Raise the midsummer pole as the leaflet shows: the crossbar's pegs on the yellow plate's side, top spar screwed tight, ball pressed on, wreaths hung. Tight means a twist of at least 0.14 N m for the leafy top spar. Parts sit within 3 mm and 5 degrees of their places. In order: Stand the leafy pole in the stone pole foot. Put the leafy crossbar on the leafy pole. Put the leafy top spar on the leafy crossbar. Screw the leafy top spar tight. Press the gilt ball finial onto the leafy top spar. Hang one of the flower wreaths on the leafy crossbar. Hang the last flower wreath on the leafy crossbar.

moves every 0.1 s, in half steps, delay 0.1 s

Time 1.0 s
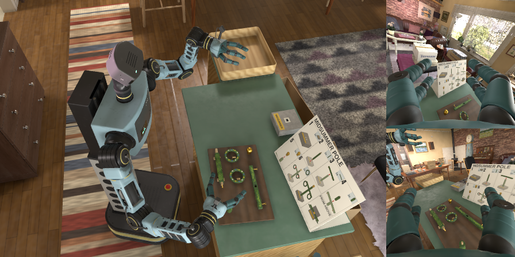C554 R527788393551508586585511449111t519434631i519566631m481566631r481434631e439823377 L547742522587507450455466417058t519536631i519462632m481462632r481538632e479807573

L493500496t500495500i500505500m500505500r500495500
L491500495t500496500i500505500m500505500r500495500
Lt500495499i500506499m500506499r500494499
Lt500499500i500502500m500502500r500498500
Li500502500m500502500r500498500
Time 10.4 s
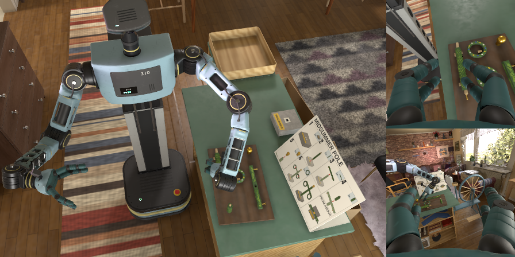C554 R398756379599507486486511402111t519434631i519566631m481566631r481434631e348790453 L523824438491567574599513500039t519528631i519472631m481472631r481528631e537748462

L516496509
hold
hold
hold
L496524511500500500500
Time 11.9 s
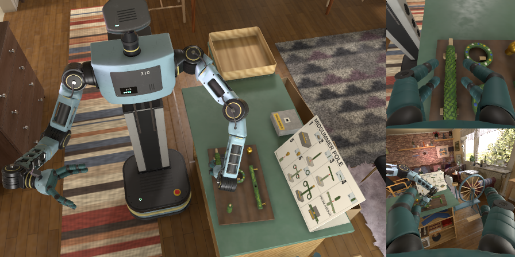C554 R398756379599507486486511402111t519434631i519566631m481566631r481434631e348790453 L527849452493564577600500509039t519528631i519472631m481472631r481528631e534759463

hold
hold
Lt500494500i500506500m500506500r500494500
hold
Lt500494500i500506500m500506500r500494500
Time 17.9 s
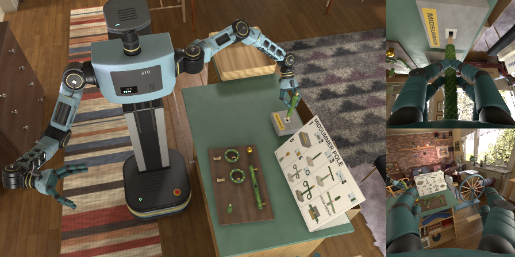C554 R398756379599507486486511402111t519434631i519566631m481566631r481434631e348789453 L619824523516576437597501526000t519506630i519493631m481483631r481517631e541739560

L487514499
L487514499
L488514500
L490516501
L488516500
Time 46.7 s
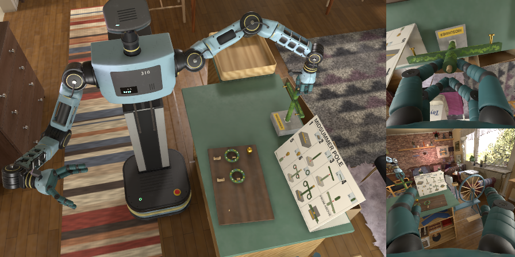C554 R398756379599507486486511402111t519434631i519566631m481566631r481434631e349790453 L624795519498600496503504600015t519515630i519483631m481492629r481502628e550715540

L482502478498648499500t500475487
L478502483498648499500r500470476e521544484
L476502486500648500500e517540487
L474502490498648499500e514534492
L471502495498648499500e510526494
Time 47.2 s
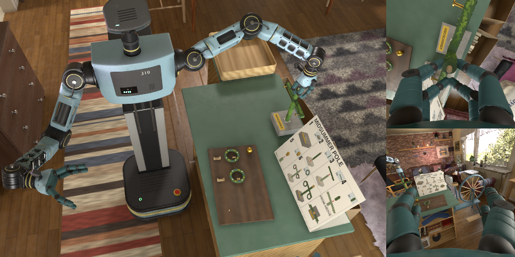C554 R398756379599507486486511402111t519434631i519566631m481566631r481434631e349790453 L622795515496600499588505546015t519514630i519484631m481493629r481502628e551718541

L470502499498648499500e504522500
L469502506500648500500e506522501
L473502510500648500500
L476502514500646500500
L480502519498646499500
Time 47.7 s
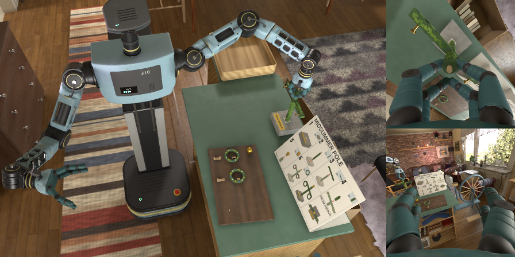C554 R398756379599507486486511402111t519434631i519566631m481566631r481434631e349789453 L617795515497600504576504435015t519514630i519484630m481493629r481502628e548718545

L481502521499646502500
L486502524499648502500e502526508
L491502525499648502500e505532507
L497502526500648500500
L502502524500648500500
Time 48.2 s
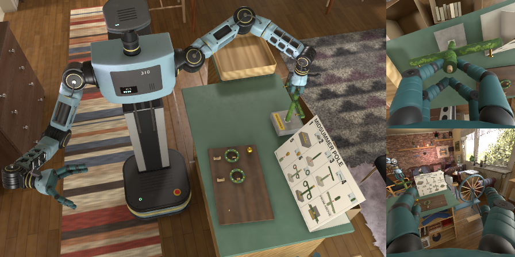C554 R398756379599507486486511402111t519434631i519566631m481566631r481434631e349789453 L615795519501600504479504402015t519514630i519484630m481493629r481502628e545718550

L505502524500648500500
L510502519499646502500
L513502517499646502500e523542483
L516502512500648500500e528546479
L515504506498640499500e531544474
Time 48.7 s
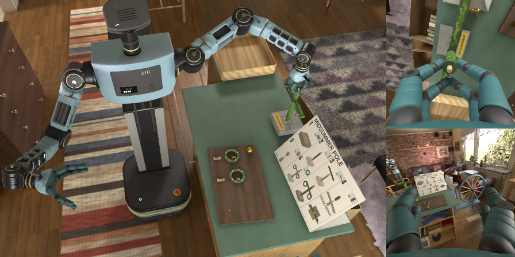C554 R398756379599507486486511402111t519434631i519566631m481566631r481434631e349789453 L618795523504600501408504461015t519514630i519484630m481493629r481502628e543721553

L508502502500600500500e530536471
L502502501500554500500
hold
hold
hold
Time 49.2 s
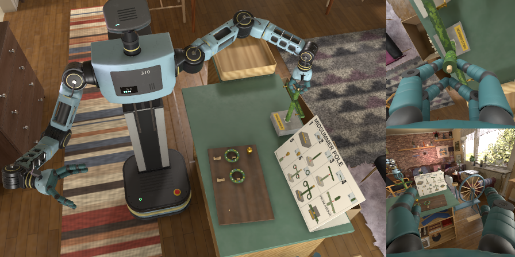C554 R398756379599507486486511402111t519434631i519566631m481566631r481434631e349789453 L621795523503600498404504526015t519514630i519484630m481493629r481502628e545725553

hold
Lt500487495i500522490m500518491r500483490
Lt501500500i500500499m500499500r500499500
Lt500502500i500498500m500498500r500502500
Lt500504500i500496500m500496500r500504500
Lt499507500i500494500m500492500r500513501
L493502501t500508500i500494500m500491501r500515501
Lt500503501i500498501m500491502r500514502
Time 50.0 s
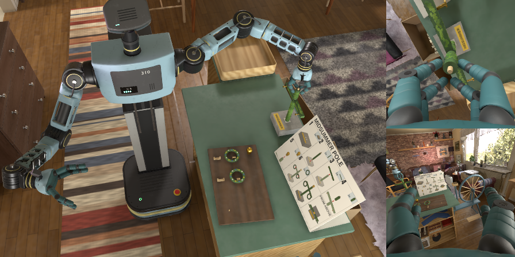C554 R398756379599507486486511402111t519434631i519566631m481566631r481434631e349789453 L621795523503600498404504526026t519520630i519478631m481486629r481510629e545725553

Li500501500m500494501
L490498501501474503500r500505501
L485496503501428507500
L479494500501386507500i500501500
L474496497502364505500
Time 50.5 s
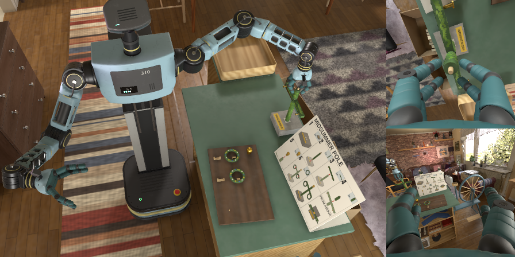C554 R398756379599507486486511402111t519434631i519566631m481566631r481434631e349789453 L620795524502600499400502504028t519522631i519477631m481479631r481521631e545724553

L473498491501356503500e515502478
L474500490499354502500e516504479
L477500484500352500500e517506478
L482500483500352500500
L487500479500352500500
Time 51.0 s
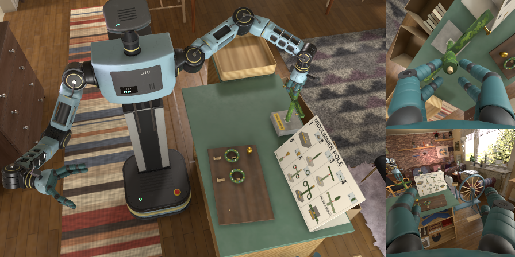C554 R398756379599507486486511402111t519434631i519566631m481566631r481434631e349789453 L616794521500600500447500415028t519522631i519478631m481478631r481521631e544720553

L491500479500354500500
L494500478500354500500
L500500479500354500500
L505500480500352500500e530518459
L509500484500352500500e534524457
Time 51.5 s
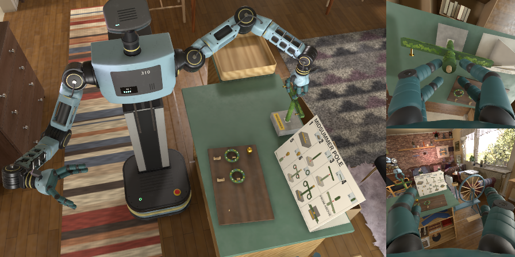C554 R398756379599507486486511402111t519434631i519566631m481566631r481434631e349789453 L616794516499600500549501413028t519522631i519478631m481478631r481521631e545716549

L512500486500352500500e534526457
L514500492500354500500
L516500495501354498500
L515500502501354498500
L515500506501354498500
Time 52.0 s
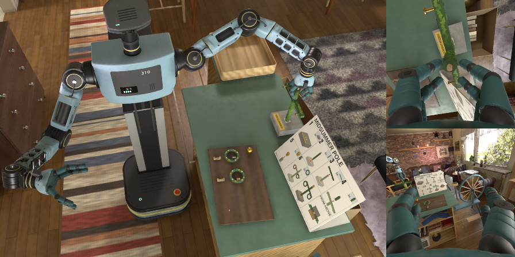C554 R398756379599507486486511402111t519434631i519566631m481566631r481434631e349789453 L620794514499600500600501501028t519522631i519478631m481478631r481521631e548716544

L514500512500352500500
L512498516500352500500e528534463
L508498518500354500500e526534466
L504500521501354498500e523532472
L501500523501354498500
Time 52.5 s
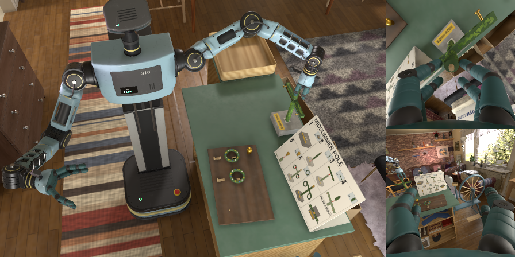C554 R398756379599507486486511402111t519434631i519566631m481566631r481434631e349790453 L624794516499600500547501588028t519522631i519478631m481478631r481521631e550715540

L495500525501354498500
L491498525500354500500
L484498523500354500500
L480498523500352500500
L479500516500378500500t500494500i500505500m500504500r500495500
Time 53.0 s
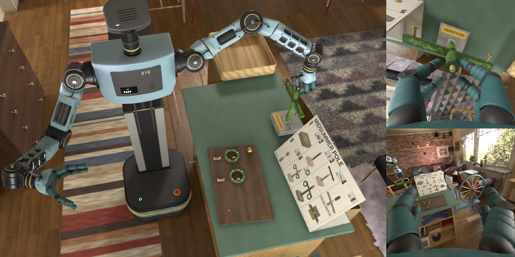C554 R398756379599507486486511402111t519434631i519566631m481566631r481434631e348790453 L624794521500600500445500583028t519522631i519478631m481478631r481521631e549712538

L485498510500424500500
Lt500494500
Li500504500m500504500r500496500
Lt500495498i500507498m500506498r500494498
Lt500485493i500523490m500520491r500479491
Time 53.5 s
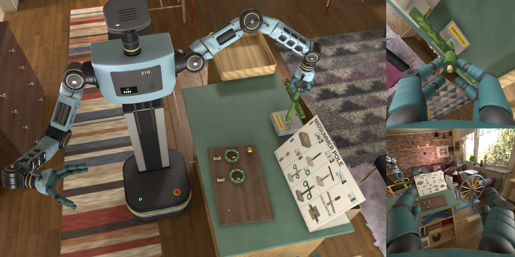C554 R398756379599507486486511402111t519434631i519566631m481566631r481434631e349790453 L622794523499600500414500552019t519517632i519482631m481483631r481516631e548708537

Lt500477488i500534481m500530483r500469482
Lt500479489i500532482m500524486r500476485
L496498500501526498500t500481491i500530484m500517491r500484490
L501498494501570498500t500482493i500528486m500515493r500485492e527556492
L504498489500612500500t500483493m500514493r500486493
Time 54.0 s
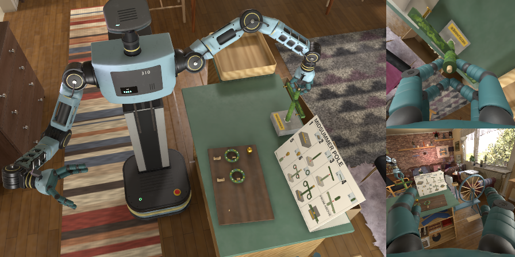C554 R398756379599507486486511402111t519434631i519566631m481566631r481434631e349790453 L623794523500600500419500558015t519514630i519483631m481494626r481504626e548709537

L505500482500636500500i500527487m500513493r500487493
L502500480498644499500t500485494i500525489m500511495r500488494
L497500477498646499500t500486495i500523490m500509496r500490495
L492500477498648499500t500487495i500521491m500508496r500492496
L487500479500648500500t500488496i500520492m500507497r500493497
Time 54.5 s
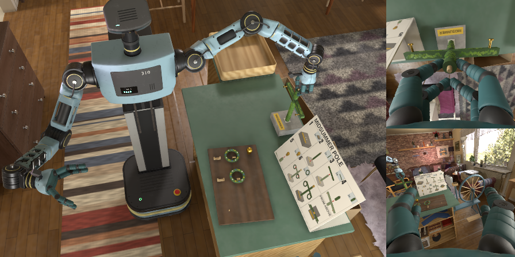C554 R398756379599507486486511402111t519434631i519566631m481566631r481434631e348790453 L625794519500600500503500600016t519515631i519483631m481494627r481505627e550713539

L484500479500648500500t500489496i500518493m500505498r500495498
L479500481500646500500t500490496i500517493m500504498r500496498e517542494
L476500486498646499500t499491497i500516494m500503499r500497498
L473500491498646499500i500515495m500502499r500498499
L472500496498646499500t500492497i500514495
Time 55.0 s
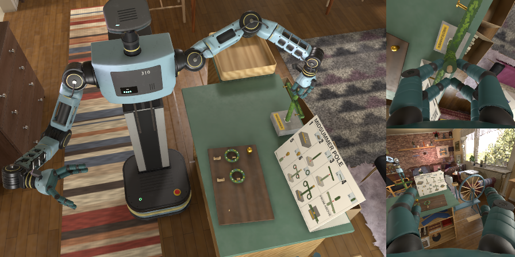C554 R398756379599507486486511402111t519434631i519566631m481566631r481434631e349790453 L622795514499600500589501545016t519515631i519483631m481493627r481506628e550716541

L470500499500646500500m500501499
L472500505500646500500r500498499
L472500509500646500500e505530507
L475500516498648499500
L477500519498648499500t499491497i500516494m500504499r500496498
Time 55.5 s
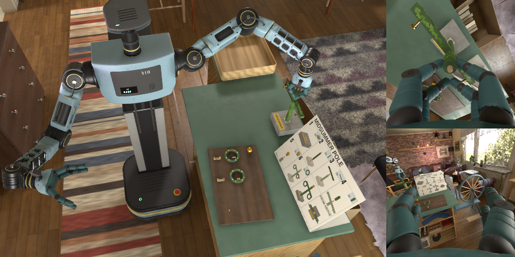C554 R398756379599507486486511402111t519434631i519566631m481566631r481434631e349790453 L617795515500600500582500443016t519515631i519483631m481492627r481506628e547716546

L483500522500646500500t499490497i500517494
L486500524500646500500i500517493m500504498
L491500525500646500500i500516494
L497500526499648502500t500491497i500514495m500502499r500498499e516540495
L502500524500648500500t500492497i500513495m500501500r500499499e520546493
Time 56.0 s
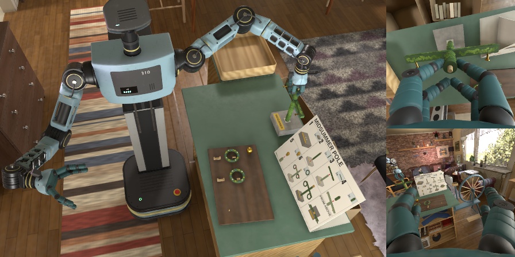C554 R398756379599507486486511402111t519434631i519566631m481566631r481434631e349790453 L615795519500600500489500401016t518515631i519483631m481493627r481506627e544717551

L506502522500646500500t500493498i500512496m500500501r500499500
L508502518500646500500m500499500r500501500
L512502516500646500500t500494498i500511496
L515502511500648500500m500499500r500501500
L516502504500648500500i500510497
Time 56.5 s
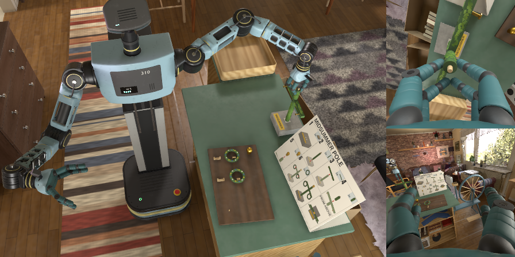C554 R398756379599507486486511402111t519434631i519566631m481566631r481434631e349790453 L618795523500600500408500462017t518516631i519483631m481492628r481507628e544722553

L513502501500622500500i500512496r500499500
L504502500500576500500t500492497i500513495m500502499r500498499
hold
hold
Li500514495m500502499r500498499
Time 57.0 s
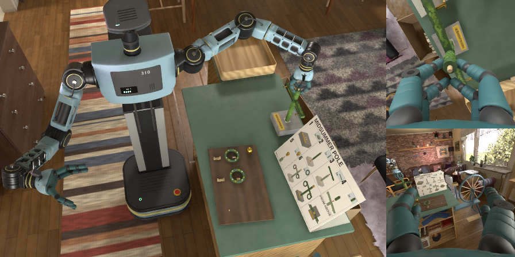C554 R398756379599507486486511402111t519434631i519566631m481566631r481434631e349790453 L621795523500600500403500526016t519515631i519483631m481492628r481507627e546724551

Lt500491497i500515494m500503499r500497499
Lt500493498i500512496
Lt500498499i500504499m500501500r500499500
Lt500501500i500499500m500498500r500502500
Lt500503500i500497500m500496500r500504500
Lt500505500i500495500m500494500r500506500
Lt500506500i500494500m500491502r500510502
L493500501t500504500i500498500m500491503r500510503
Lm500492503r500509503
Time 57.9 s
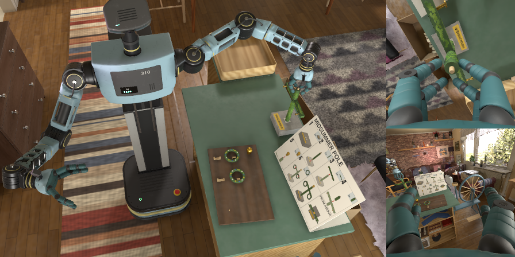C554 R398756379599507486486511402111t519434631i519566631m481566631r481434631e349790453 L621795523500600500403500526028t519522631i519477631m481485628r481513628e546724551

L492500502500492500500r500506502
L485500503500452500500m500497501r500504501e518518480
L478500502500404500500e511510485
L473500499500368500500e510506487
L471500495500354500500e511504485
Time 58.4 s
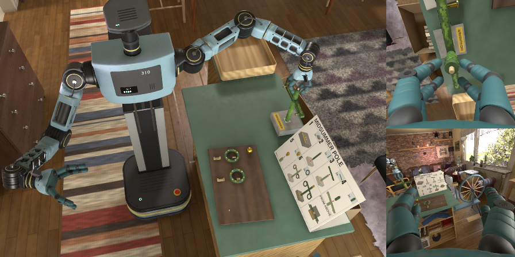C554 R398756379599507486486511402111t519434631i519566631m481566631r481434631e349789453 L620795523500600500400500494029t519522631i519478631m481479631r481521631e546724552

L473500491500350500500m500499500
L476500486498350499500
L480500482500350500500
L484500479500350500500
L488500477500350500500
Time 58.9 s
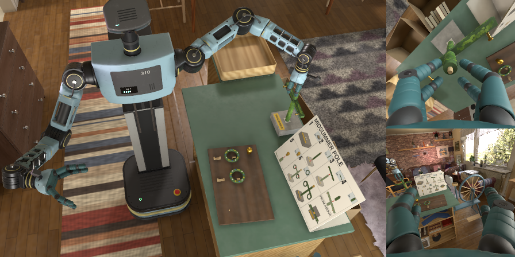C554 R398756379599507486486511402111t519434631i519566631m481566631r481434631e349790453 L616795521500600501459501409029t519522631i519478631m481478631r481521631e544720552

L494500478500350500500e527510465
L498500478498350499500e531514462
L504500481498350499500e535518458
L507502483500350500500e535520455
L511500485500348500500
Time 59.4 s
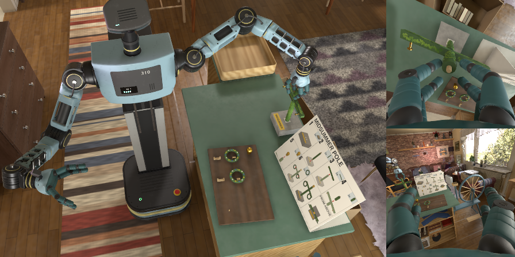C554 R398756379599507486486511402111t519434631i519566631m481566631r481434631e349790453 L616795516500600500562500422029t519522631i519478631m481478631r481521631e546717549

L515500490500348500500
L516500495500350500500
L518500501500350500500
L518500505501350498500
L515500511501350498500e529532461
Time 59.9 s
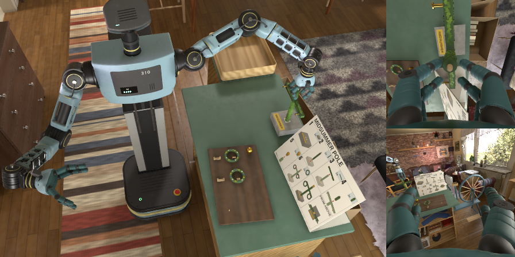C554 R398756379599507486486511402111t519434631i519566631m481566631r481434631e349790453 L621795514499600500598501520029t519522631i519478631m481478631r481521631e549716543

L512498516501350498500
L507498520500350500500
L503498523500350500500
L500500525500350500500
L495500525500350500500
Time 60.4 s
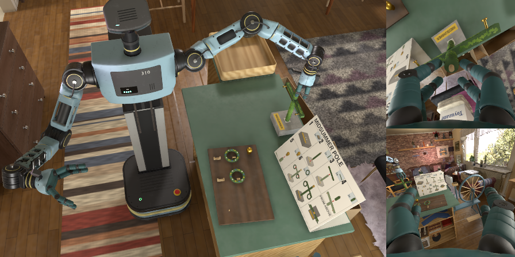C554 R398756379599507486486511402111t519434631i519566631m481566631r481434631e349790453 L624795518499600500527500596029t519523631i519478631m481478631r481521631e550715539

L491498525501350498500e516520479
L484498523501350498500
L481498521500350500500
L476500518500358500500t500495500i500506500m500505500r500496500
L481498512500398500500
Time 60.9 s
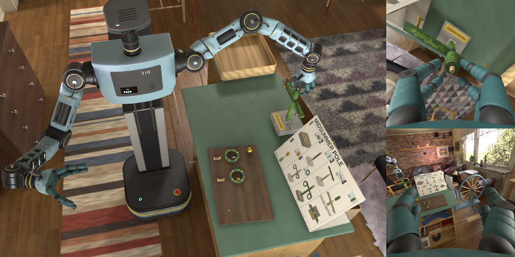C554 R398756379599507486486511402111t519434631i519566631m481566631r481434631e349790453 L623795522500600500434500575029t519523631i519478631m481478631r481521631e549711538

Lt500495500
Lt500495500i500504500m500504500r500496500
L492500502500496500500t500494498i500509497m500507498r500493498
Lt500485493i500525488m500522490r500478490
L495500502500508500500t500477488i500537478m500532481r500468481
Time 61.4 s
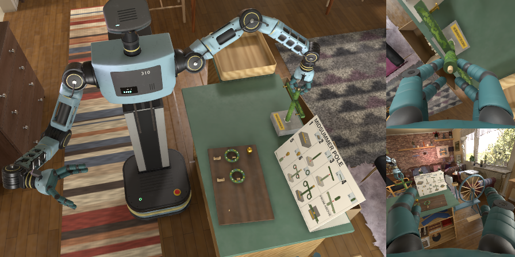C554 R398756379599507486486511402111t519434631i519566631m481566631r481434631e349790453 L622795523500600500408500539018t519517632i519482632m481485631r481516630e548708537

L500500496500550500500t500480490i500533481m500524486r500476486
L505498491500596500500t500480491i500531483m500518490r500483490
L508498486500630500500t500481492i500530484m500516491r500484492e532568493
L507498483498644499500t500482492i500529485m500515492r500485492
L502498480498648499500t500483493i500528486m500514492r500486493
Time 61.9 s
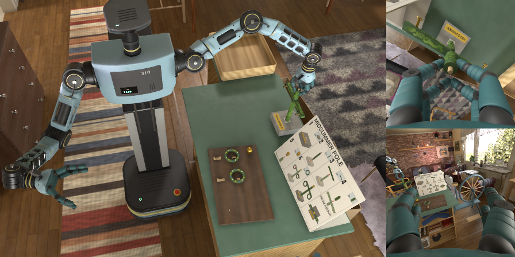C554 R398756379599507486486511402111t519434631i519566631m481566631r481434631e349790453 L624795521499600500441500581015t519515630i519484631m481495627r481506627e549711538

L497500477498650499500i500527487m500513493r500487493
L492500477501650498500t500484494i500526488r500488494
L488500477500650500500t500485494i500525488m500512494r500489494
L482500478500650500500m500511494
L479500481498650499500t500486494i500524489m500510495r500490495e515540494
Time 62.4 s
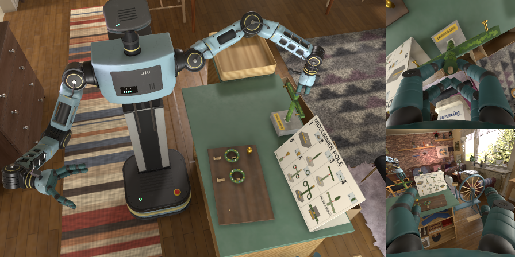C554 R398756379599507486486511402111t519434631i519566631m481566631r481434631e349789453 L624795517499600500545500589015t519516630i519484631m481495627r481506627e550715539

L475500488498652499500e512536500
L473500491498650499500t499486495i500523490r500491496e511534501
L470500497500650500500m500510495e508530502
L469500501500650500500
L471500507500650500500t500487495i500522490m500509496r500491496
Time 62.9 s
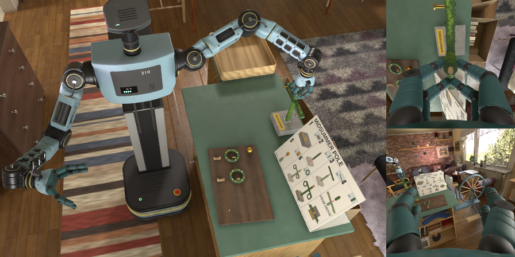C554 R398756379599507486486511402111t519434631i519566631m481566631r481434631e349789453 L620795514499600500600501501016t518516631i519484631m481494627r481506627e549716543

L473500510498650499500
L475500516498650499500i500521491m500508496r500493496
L479500520500650500500t500488496i500520492r500493497
L483500522500650500500m500507497r500494497e510534503
L488500525500650500500i500519492e510536503
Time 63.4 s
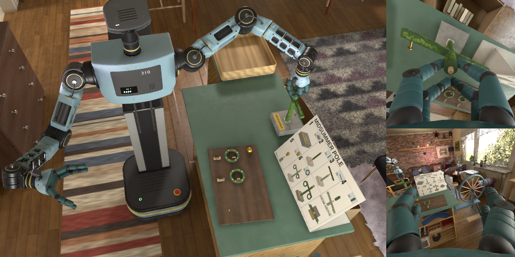C554 R398756379599507486486511402111t519434631i519566631m481566631r481434631e349790453 L616795517500600500546500411016t519516631i519484631m481494627r481506627e545716548

L492500526499650502500t500489496m500506497e514542499
L497500526499650502500i500518493m500505497r500495498
L502500524500650500500t500490496i500517493m500504498r500496498
L506500522498650499500r500497498
L511500518498650499500
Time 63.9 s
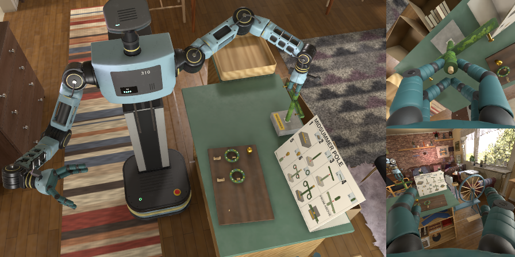C554 R398756379599507486486511402111t519434631i519566631m481566631r481434631e349790453 L616795521500600500442500418016t519516631i519484631m481494628r481506627e544720552

L514500512500650500500m500505498r500496498
L517500507500652500500t500489496i500519492m500506497r500494497
L514500503500644500500t500488496i500520492m500507497r500493497e534542464
L509500500500602500500
L500500500500554500500
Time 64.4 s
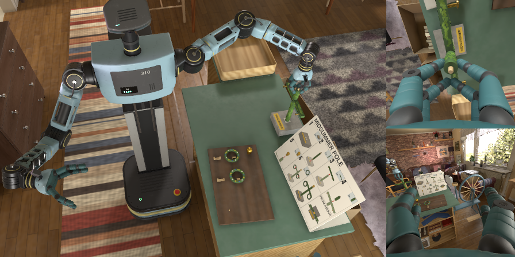C554 R398756379599507486486511402111t519434631i519566631m481566631r481434631e349790453 L620795523500600500401500512016t519516631i519484631m481494627r481506627e546724551

hold
Lt499489496i501518492m500506497r500495498
hold
Li501517493m500504498r500496498
Lt500490496
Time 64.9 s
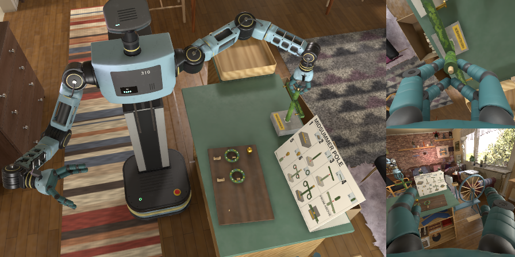C554 R398756379599507486486511402111t519434631i519566631m481566631r481434631e349790453 L621795523500600500403500526016t518516631i519484631m481494627r481507627e546725551

Li501516493
L494500503
Lt500489496i500517493m500505498
Lt500488496i500519492m500506497r500494497
Lm500507497r500493497
hold
Lm500506497r500494497
hold
Lt500494498i500510497m500503499r500497499
Lt500500499i500501500m500501500r500499500
Lt500502500i500498500m500498500r500502500
Lt500504500i500496500m500496500r500504500
Lt500505500i500494499m500490501r500509501
Lt500505500m500489502r500511502
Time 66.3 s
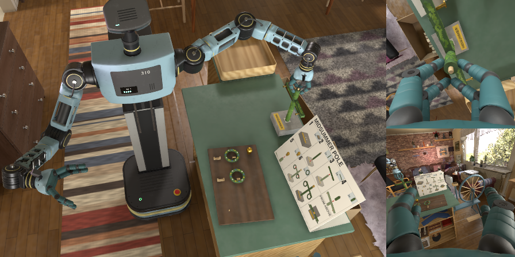C554 R398756379599507486486511402111t519434631i519566631m481566631r481434631e349790453 L621795523500600500403500526021t519519631i519482632m481492628r481508628e546725551

Lt500502500i500498499m500490502r500510502
Lm500493502r500507502
L487500502500474500500t500499500m500495501
L480500503500428500500m500497501r500503501
L474500501500386500500i500500501r500502501
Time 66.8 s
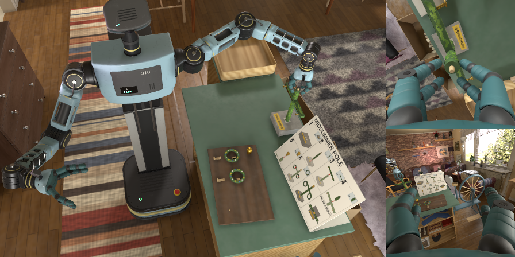C554 R398756379599507486486511402111t519434631i519566631m481566631r481434631e349790453 L621795523500600500403500523028t519523631i519478631m481480630r481520630e546725551

L471500498498362499500e510500487
L472500493500354500500e511504485
L475500488500352500500
L477500484500352500500
L481500480500352500500
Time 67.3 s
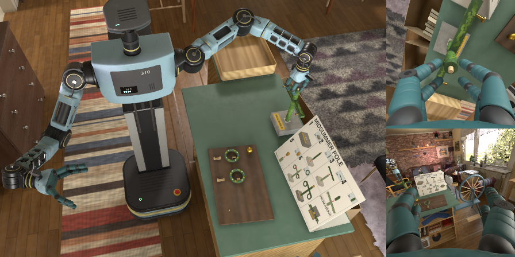C554 R398756379599507486486511402111t519434631i519566631m481566631r481434631e349789453 L617795522500600500423500436028t519522631i519478631m481479631r481522631e544721553

L486500480500350500500
L491500479500350500500e527510465
L497500477500350500500
L501500478500352500500
L506500481500352500500
